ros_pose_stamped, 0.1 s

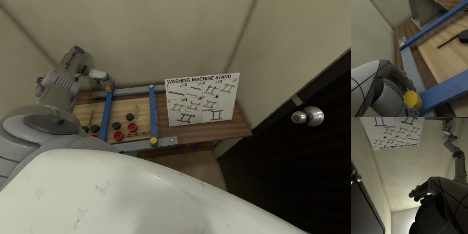R 80 -290 192, 44 -35 82, 51 85 9, 104, tips 9 -10 133, 25 112 135, 7 113 135, -11 113 131. L 522 709 84, 0 0 -100, -61 79 0, 27, tips 15 -29 134, 27 -71 135, 7 -73 135, -11 -47 60. Base. Camera 114 28 718, 49 20 -85, 38 -93 0
right_pose: {position: {x: 0.0796, y: -0.2900, z: 0.1923}, orientation: {x: 0.119, y: 0.272, z: -0.244, w: 0.923}}
right_gripper: {position: 0.1037}
right_thumb: {thumb_x: 0.0087, thumb_y: -0.0101, thumb_z: 0.1330}
right_index: {index_x: 0.0249, index_y: 0.1124, index_z: 0.1349}
right_middle: {middle_x: 0.0065, middle_y: 0.1128, middle_z: 0.1353}
right_ring: {ring_x: -0.0114, ring_y: 0.1132, ring_z: 0.1313}
left_pose: {position: {x: 0.5218, y: 0.7087, z: 0.0835}, orientation: {x: -0.323, y: 0.947, z: 0.001, w: 0.001}}
left_gripper: {position: 0.0273}
left_thumb: {thumb_x: 0.0150, thumb_y: -0.0286, thumb_z: 0.1337}
left_index: {index_x: 0.0267, index_y: -0.0711, index_z: 0.1352}
left_middle: {middle_x: 0.0073, middle_y: -0.0733, middle_z: 0.1351}
left_ring: {ring_x: -0.0108, ring_y: -0.0469, ring_z: 0.0603}
base: {forward: 0.0000, left: 0.0000, turn_left: 0.000}

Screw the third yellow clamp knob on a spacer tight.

right_pose: {position: {x: 0.0799, y: -0.2898, z: 0.1923}, orientation: {x: 0.119, y: 0.272, z: -0.244, w: 0.923}}
right_thumb: {thumb_x: 0.0088, thumb_y: -0.0099, thumb_z: 0.1331}
right_index: {index_x: 0.0249, index_y: 0.1122, index_z: 0.1349}
right_middle: {middle_x: 0.0065, middle_y: 0.1127, middle_z: 0.1354}
right_ring: {ring_x: -0.0114, ring_y: 0.1130, ring_z: 0.1314}
left_pose: {position: {x: 0.5228, y: 0.7090, z: 0.0841}, orientation: {x: -0.327, y: 0.945, z: 0.005, w: 0.000}}
left_gripper: {position: 0.0132}
left_thumb: {thumb_x: 0.0150, thumb_y: -0.0366, thumb_z: 0.1317}
left_index: {index_x: 0.0257, index_y: -0.0671, index_z: 0.1343}
left_middle: {middle_x: 0.0073, middle_y: -0.0693, middle_z: 0.1341}
left_ring: {ring_x: -0.0107, ring_y: -0.0469, ring_z: 0.0604}
